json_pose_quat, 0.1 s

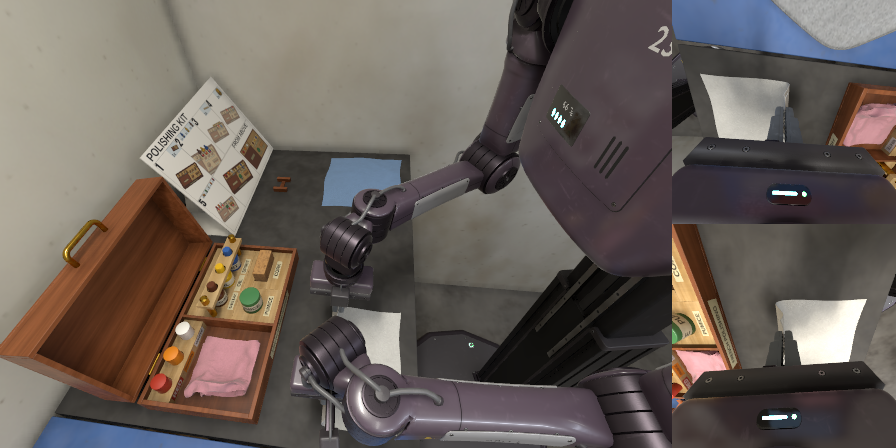R 406 -47 900, 10 -1 -99, -98 15 -10, 2. L 433 124 899, 10 -1 -100, 98 -15 10, 2. Base. Camera 397 281 1508, 0 -67 -74, -100 5 -5
{"right": {"position": [0.406, -0.047, 0.900], "rotation": [0.035, -0.651, 0.757, -0.038], "gripper": 0.002}, "left": {"position": [0.433, 0.124, 0.899], "rotation": [0.035, 0.757, 0.652, 0.032], "gripper": 0.002}, "base": [0.000, 0.000, 0.000]}

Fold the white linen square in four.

{"right": {"position": [0.383, -0.044, 0.903], "rotation": [0.047, -0.650, 0.756, -0.050], "gripper": 0.000}, "left": {"position": [0.411, 0.127, 0.902], "rotation": [0.050, 0.756, 0.651, 0.041]}}
